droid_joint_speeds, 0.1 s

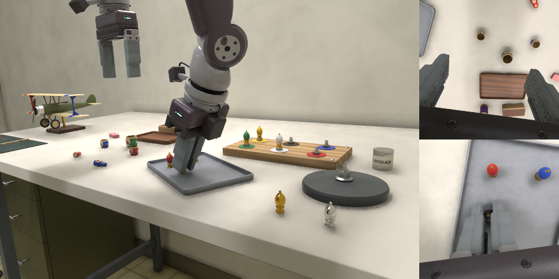R joints -14 38 44 70 51 34 55, 462 8 25, -2 44 -90, 100 7 1, 11. L joints 6 20 30 81 0 49 -6, 485 234 188, 0 0 -100, 0 100 0, 94. Torso joints 694. Camera 103 -427 188, 68 70 -21, 71 -71 -4

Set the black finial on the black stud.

[-0.01, -0.15, -0.04, 0.12, -0.07, 0.04, 0.09, 1.00, 0.00, -0.01, 0.00, 0.01, 0.00, -0.01, 0.00, 0.00, 0.001]
